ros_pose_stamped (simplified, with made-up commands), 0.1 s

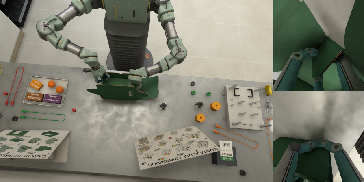R 491 -141 23, 20 17 -96, -87 48 -9, 5, tips 0 -9 143, 6 -1 145, -13 8 143. L 571 88 20, 15 -1 -99, 97 -16 15, 0, tips 0 6 146, 8 -4 144, -5 -2 145. Base. Camera 912 103 1149, -30 0 -95, -7 100 2
right_pose: {position: {x: 0.4912, y: -0.1409, z: 0.0227}, orientation: {x: -0.508, y: 0.851, z: 0.023, w: 0.131}}
right_gripper: {position: 0.0045}
right_thumb: {thumb_x: 0.0000, thumb_y: -0.0093, thumb_z: 0.1432}
right_index: {index_x: 0.0056, index_y: -0.0010, index_z: 0.1446}
right_middle: {middle_x: -0.0134, middle_y: 0.0083, middle_z: 0.1431}
left_pose: {position: {x: 0.5715, y: 0.0883, z: 0.0200}, orientation: {x: 0.761, y: 0.645, z: 0.055, w: 0.053}}
left_gripper: {position: 0.0000}
left_thumb: {thumb_x: 0.0000, thumb_y: 0.0062, thumb_z: 0.1456}
left_index: {index_x: 0.0085, index_y: -0.0039, index_z: 0.1442}
left_middle: {middle_x: -0.0052, middle_y: -0.0021, middle_z: 0.1452}
base: {forward: 0.0000, left: 0.0000, turn_left: 0.000}

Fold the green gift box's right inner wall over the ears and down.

right_pose: {position: {x: 0.4927, y: -0.1388, z: 0.0229}, orientation: {x: -0.508, y: 0.849, z: 0.034, w: 0.141}}
right_gripper: {position: 0.0076}
right_thumb: {thumb_x: 0.0000, thumb_y: 0.0062, thumb_z: 0.1347}
right_index: {index_x: -0.0209, index_y: -0.0120, index_z: 0.1251}
right_middle: {middle_x: 0.0030, middle_y: -0.0027, middle_z: 0.1326}
left_pose: {position: {x: 0.5702, y: 0.0887, z: 0.0099}, orientation: {x: 0.761, y: 0.645, z: 0.048, w: 0.047}}
left_gripper: {position: 0.0209}
left_thumb: {thumb_x: 0.0000, thumb_y: -0.0143, thumb_z: 0.1321}
left_index: {index_x: -0.0165, index_y: 0.0096, index_z: 0.1267}
left_middle: {middle_x: 0.0193, middle_y: 0.0109, middle_z: 0.1257}
base: {forward: 0.0001, left: 0.0000, turn_left: 0.000}
